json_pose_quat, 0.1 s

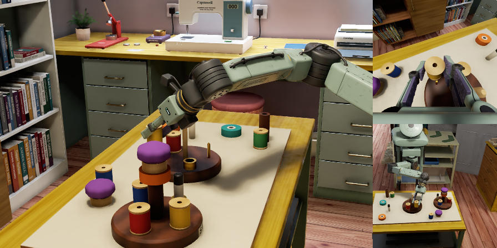R 879 -49 120, 65 -40 -64, -53 -85 0, 39. Base. Camera 562 1062 537, 20 -92 -33, -98 -20 -2
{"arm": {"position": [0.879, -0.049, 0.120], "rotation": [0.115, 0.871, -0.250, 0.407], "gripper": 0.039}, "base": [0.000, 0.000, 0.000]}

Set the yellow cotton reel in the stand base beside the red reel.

{"arm": {"position": [0.862, -0.044, 0.132], "rotation": [0.121, 0.867, -0.262, 0.406], "gripper": 0.035}}
